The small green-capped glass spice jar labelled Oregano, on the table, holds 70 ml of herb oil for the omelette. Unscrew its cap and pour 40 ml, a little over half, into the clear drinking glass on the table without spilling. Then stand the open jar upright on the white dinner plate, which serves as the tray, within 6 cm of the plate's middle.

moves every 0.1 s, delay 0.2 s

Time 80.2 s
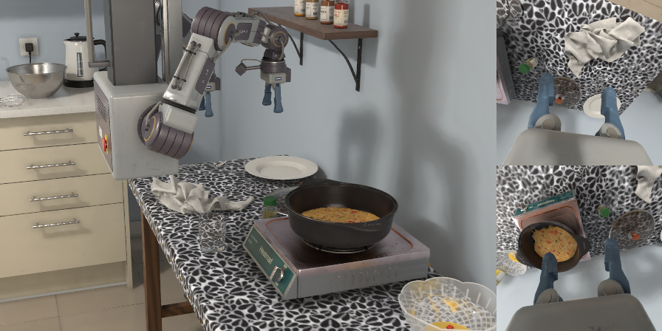C519 R517617716500600500468500595072e480557662 L468638784500600500468500595072e441552736

hold
B499504502
B495514508
B490528517
B486540524
B483549529
B480555533
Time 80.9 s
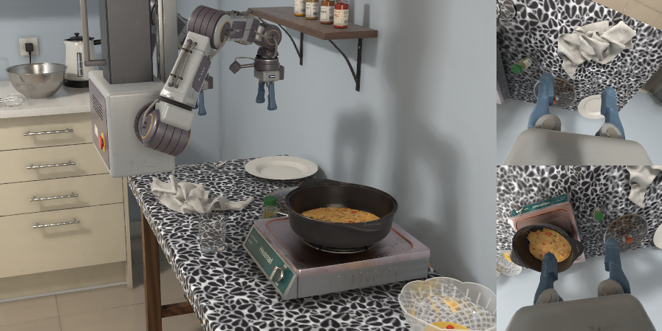C519 R510617725500600500465500594072e477557668 L459638792500600500465500594072e436552741

B479556534
B480554532
B483548528
B486538523
B491526516
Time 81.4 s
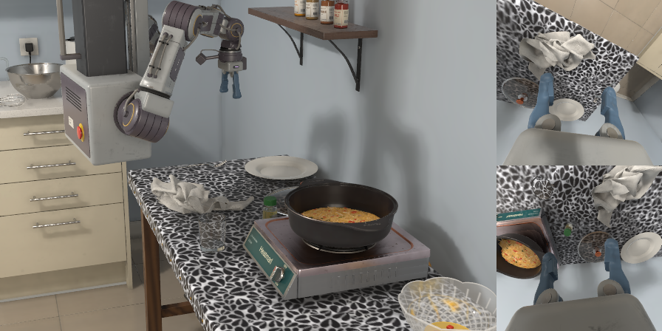C519 R488617756500600500455500589072e460557697 L429638816500600500455500589072e410552765

B496512508
hold
hold
hold
hold
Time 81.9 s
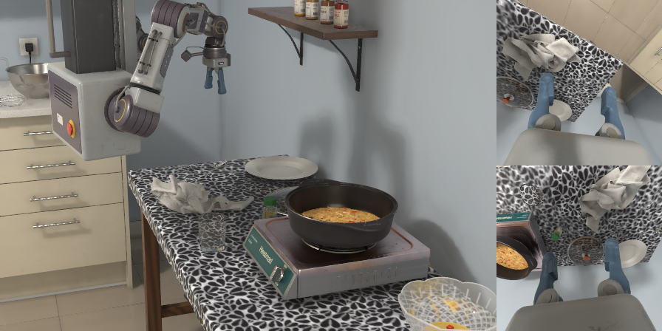C519 R476617769500600500450500587072e451557709 L415638826500600500450500587072e398552774

hold
hold
R500501500 L500501500
R500506500e500506500 L500506500e500506500
R500515500e500515500 L500515500e500515500
R500524500e501523500 L500524500e501523501
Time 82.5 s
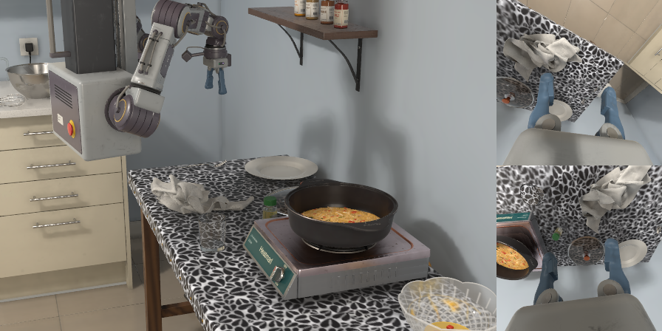C519 R476617769500600500450500587072e451557709 L415638826500600500450500587072e398552774

R500531500e502527500 L500531500e502527502
R500532500e502528500 L500532500e502528502
R500531500e501528500 L500531500e501528501
R500526500e499527500 L500526500e499528499
R500518500e497524500 L500518500e497524497
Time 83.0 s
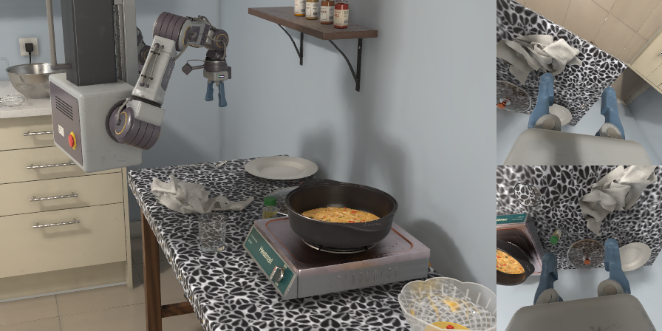C519 R477628769500600500450500587072e452565709 L415648826500600500450500587072e399560774

L500509500
hold
hold
hold
R504506498500502500500 L504504497498498500500
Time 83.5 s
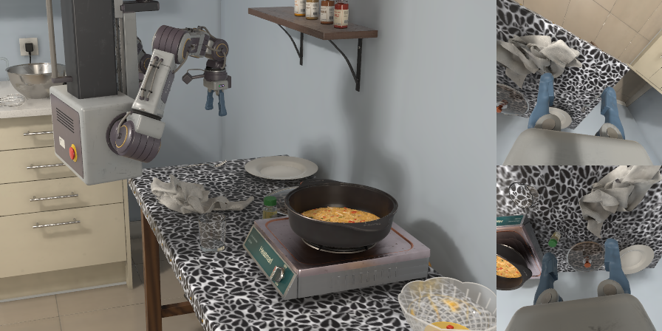C519 R476633769500600500450500587072e451573709 L415654826500600500450500587072e398568774

R508512496500505500500 L508507495496496500500
R514518493500511500500 L514510491494493500500
R518523491500517500500 L518512488491491500500
R523526489500523500500 L522515484488488500500
R526528487500529500500 L526516481485485500500
R527528487500533500500 L531516478482482500500
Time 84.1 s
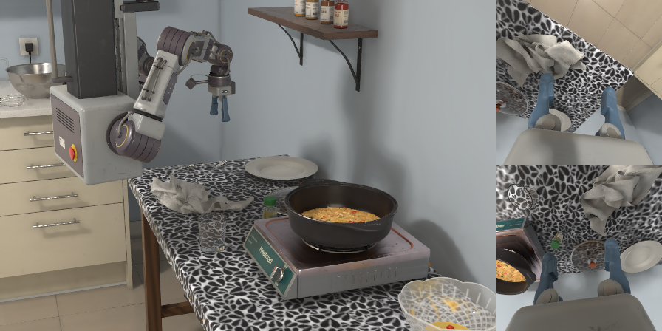C519 R480638767500600500459500591072e455574708 L419657824500600494445505583072e399568777

R527527487500535500500 L534515476480480500500
R526525487500536499500 L536513474479478500500
R525523488500536499500 L537512472479478500500
R524521488500536499500 L537510471479478500500
R523520488500536500500 L538509470478478500500
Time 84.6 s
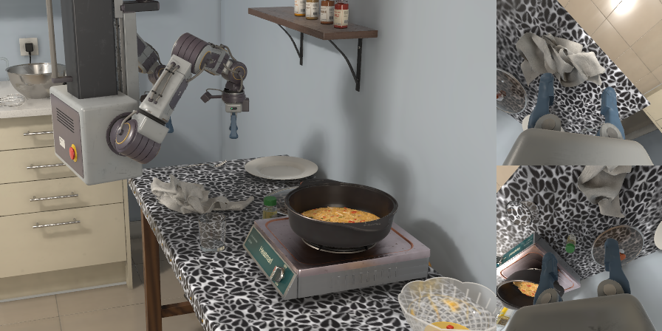C519 R490648762500600500498500600072e465579707 L430663816503596473429521567072e400570792

R522519489500536500500 L539508470478478500500
R521519489500536500500 L539507470478478500500
R521518490500536500500 L540506469478478499500
R519517490499536500500 L540505468478478499500
R518516490500536500500 L541505468477478499500
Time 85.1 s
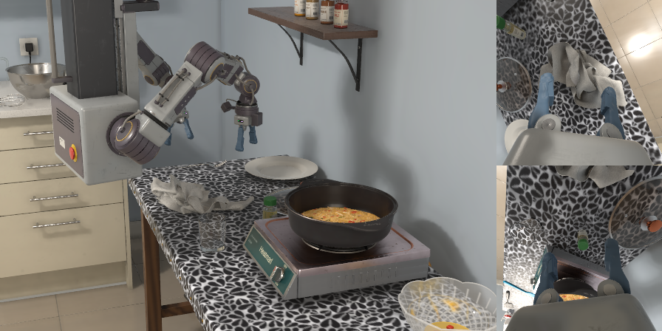C519 R500657757500600500551500586072e473585706 L447667803516583447412536530072e401577809

R517516490500536499500 L541505468477478500500
R516516490500537499500 L542505467477478500500
R515515491500536499500 L542505467478478500500
R514515491500536500500 L543505467478478500500
R513515492500536500500 L543506466477478500500
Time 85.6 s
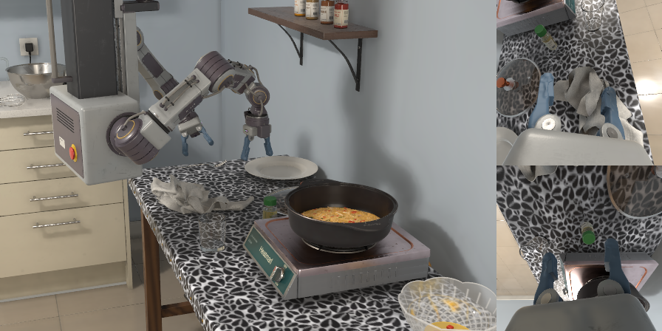C519 R508664753500600500587500550072e479590704 L463669790534564431408539491072e405588820

R512515492500536500500 L543507466477478500500e525537506
R511515492500536500500 L543509466477478500500
R510515492500536500500 L543511466477478501500
R509515493500536500500 L542514467477479501500
R508515493500536500500 L539518469478480501500
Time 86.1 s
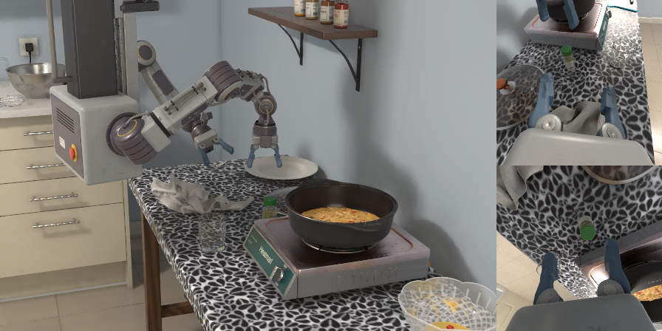C519 R513670750500600500600500500072e484596703 L481672777555542428417529453072e414602824

R507514494500535500500 L535521472480482502500
R506513494500532500500 L530523476483484502500
R504512495500528500500 L524523480485487502500
R503509496500522500500 L518520486489490501500
R502507497500517500500 L512517490492493501500
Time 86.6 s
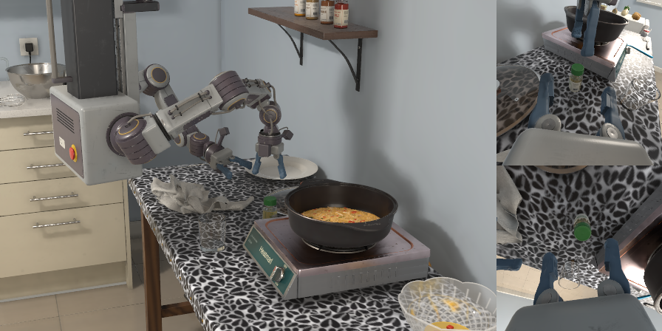C519 R516675748500600500590500457072e488602701 L495678766571525434430511429072e425622822

hold
L503506497
R500501500
hold
hold
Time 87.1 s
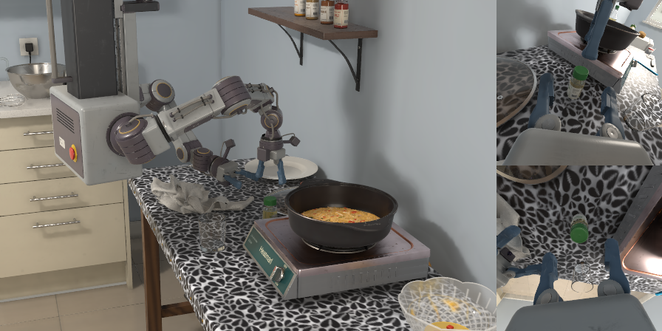C519 R517679746500600500575500434072e489604700 L502685761578517440439500421072e428632819

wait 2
R499505500
R499511500
R499522500
R499531500500501499484
R499535499
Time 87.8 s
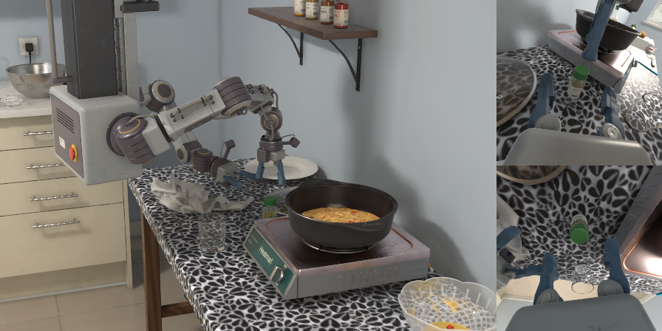C519 R517680746500600500575500434072e489605700 L502685761578517440439500421072e428632819

R499534499
R500527499500500500500
R500520500
R500512500
hold
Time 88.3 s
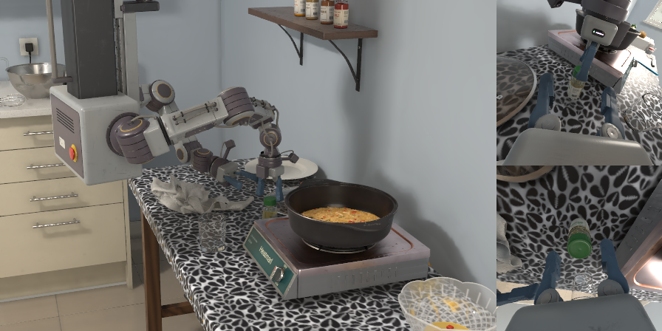C519 R517693746500600500575500433056e492612701 L502685761578517440439500421072e428632819

hold
R500501500500500500460
R500500500500500500460
R500500500500500500460
R500500500500500500460
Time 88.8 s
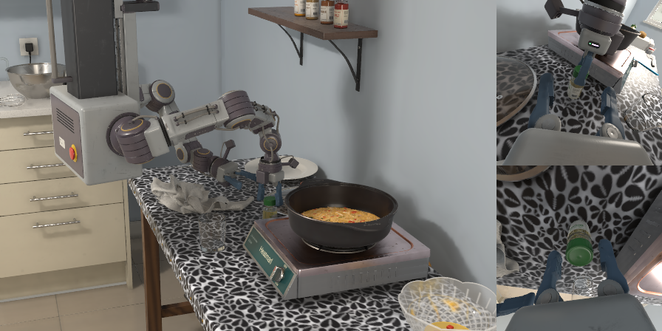C519 R517696746500600500575500433056e492614702 L502685761578517440439500421072e428632819

R500500500500500500460
R500500500500500500460
hold
hold
hold
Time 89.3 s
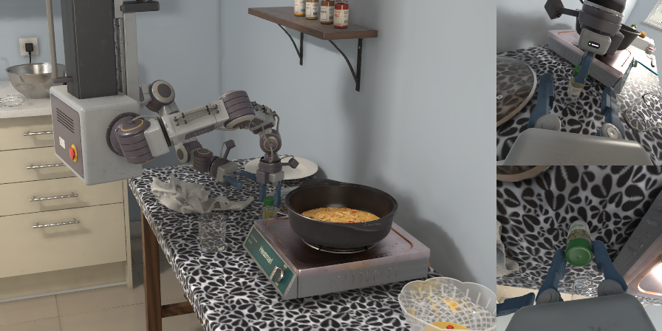C519 R517696746500600500575500433038e492614702 L502685761578517440439500421072e428632819

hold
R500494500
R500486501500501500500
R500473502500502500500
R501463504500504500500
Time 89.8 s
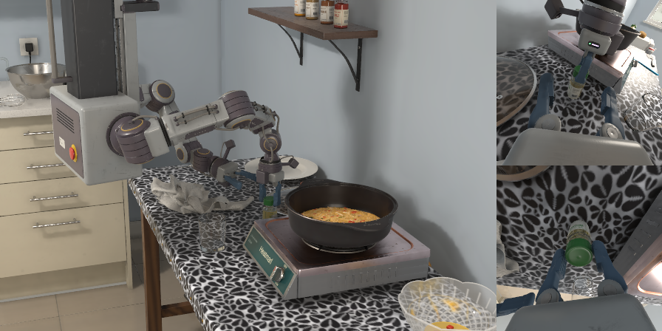C519 R517696746500600500575500433037e492614702 L502685761578517440439500421072e428632819

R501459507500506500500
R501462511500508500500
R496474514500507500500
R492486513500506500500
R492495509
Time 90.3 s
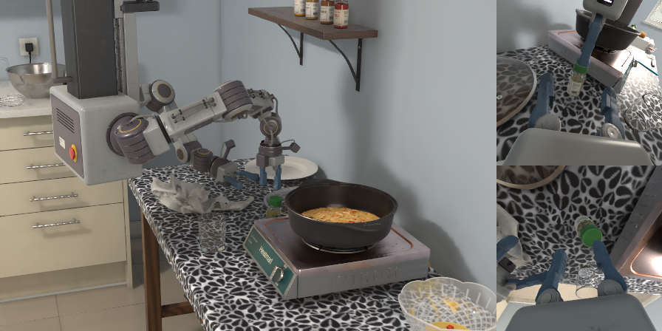C519 R517682748500600500571500429038e490607702 L502685761578517440439500421072e428632819

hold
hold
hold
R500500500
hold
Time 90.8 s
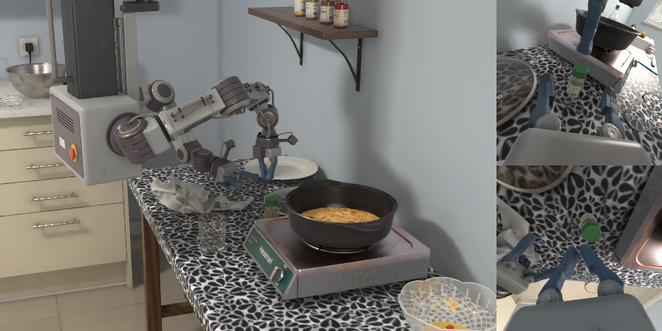C519 R515679751501600500567500426000e488605704 L502685761578517440439500421072e428632819

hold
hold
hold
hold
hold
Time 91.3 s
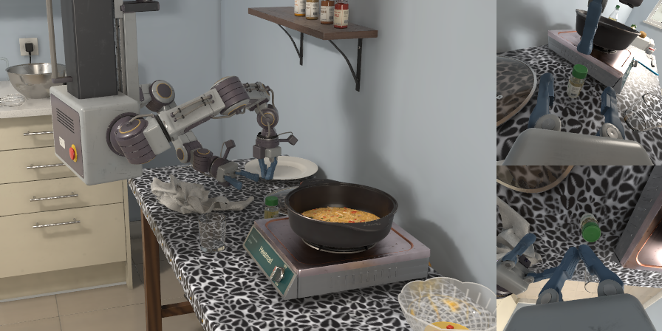C519 R515679751500600500567500426000e488605704 L502685761578517440439500421072e428632819

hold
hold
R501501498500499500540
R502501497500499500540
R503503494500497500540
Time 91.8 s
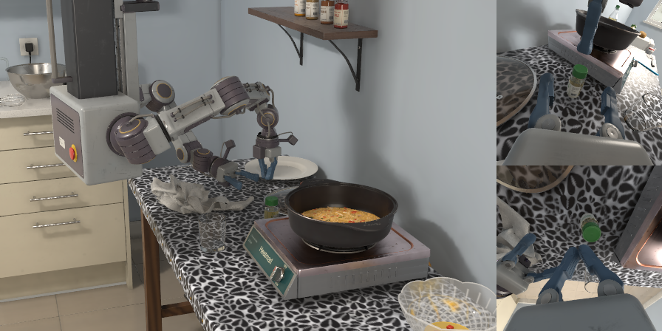C519 R515679751500600500567500426000e488605704 L502685761578517440439500421072e428632819

R505505492500496500540
R506509490500494500540
R506513489500493500537
R505518490500493500500
R504522492500494500500
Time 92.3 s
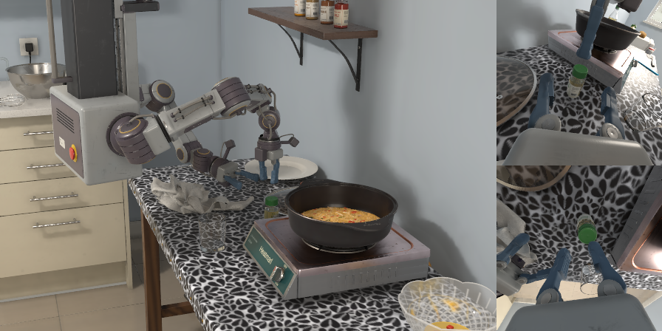C519 R516680749500600500570500428032e489606703 L502685761578517440439500421072e428632819

R503523495
R502523497
R501521498
R500518499
R500515500
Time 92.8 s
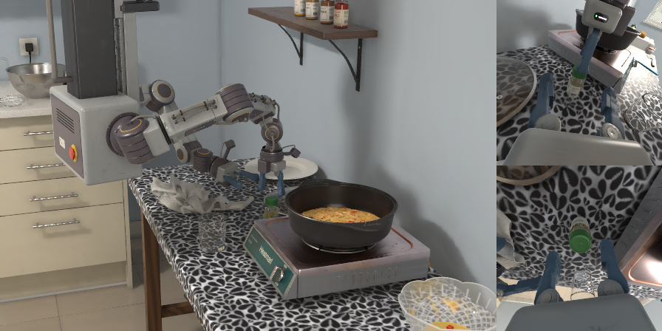C519 R518688746500600500575500434060e491610701 L502685761578517440439500421072e428632819

R500512500
R500509500
R500507500
hold
hold
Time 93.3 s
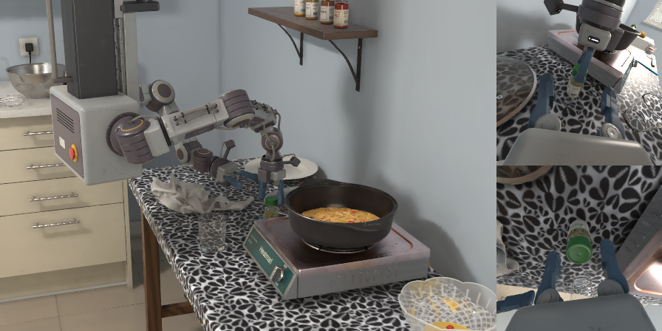C519 R518695746500600500575500434060e492613702 L502685761578517440439500421072e428632819

hold
R500500500500500500460
R500500500500500500460
R500500500500500500460
R500500500500500500460
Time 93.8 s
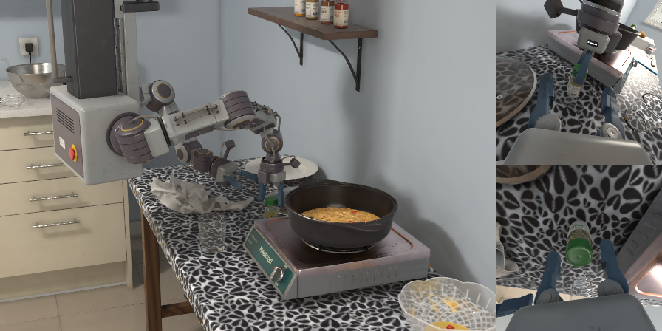C519 R518696746500600500575500434058e492614702 L502685761578517440439500421072e428632819

R500500500500500500460
R500500500500500500461
hold
hold
hold
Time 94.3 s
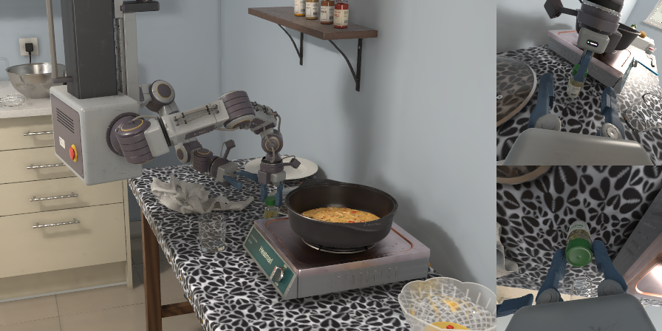C519 R518696746500600500575500434038e492614702 L502685761578517440439500421072e428632819

hold
R500494500
R500486501500501500500
R500473502500502500500
R500463504500504500500
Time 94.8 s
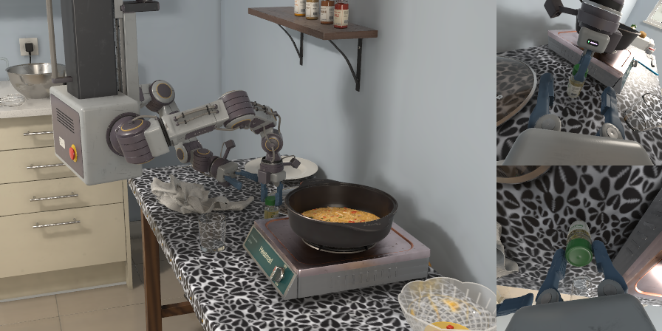C519 R518695746500600500575500434037e492614702 L502685761578517440439500421072e428632819

R498459508500506501500
R497461512500508501500
R493473514500508501500
R491485513499506500500
R492495509
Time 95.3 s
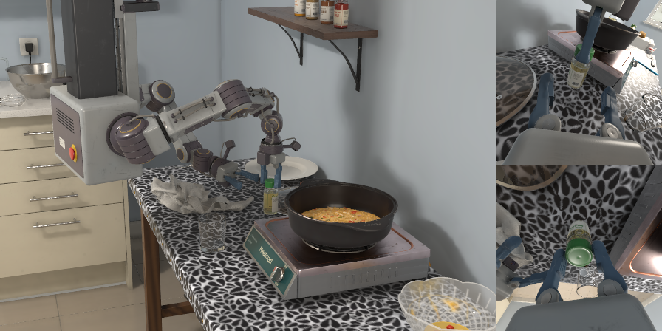C519 R517682748500600500571500429037e490607702 L502685761578517440439500421072e428632819

R495498505
hold
hold
hold
L503501498
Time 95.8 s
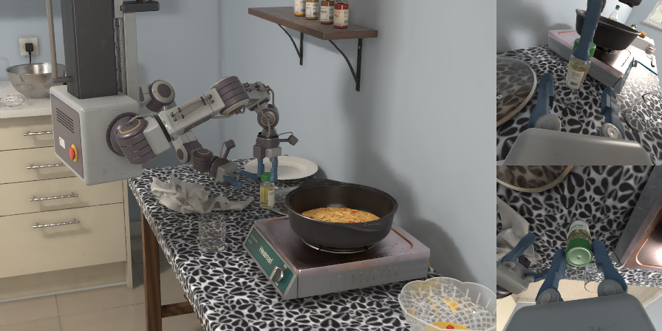C519 R515679751500600499567500426037e488605705 L502685761578517440439500421072e428632819

L507502495
L514503490
L520504485
L526506481
L529507479500499500488
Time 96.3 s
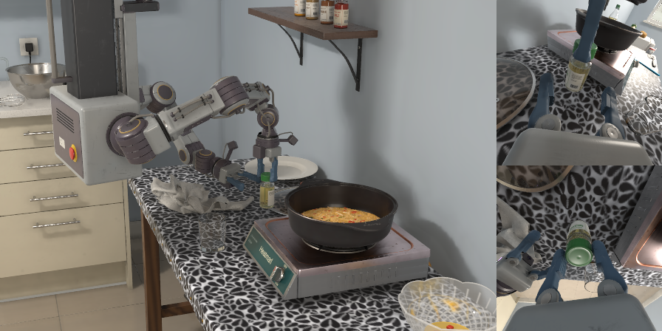C519 R515679751500600499567500426037e488605705 L505686759578517440439500421072e429633817

L527506479
L523505482
L518503486
L513503490
hold
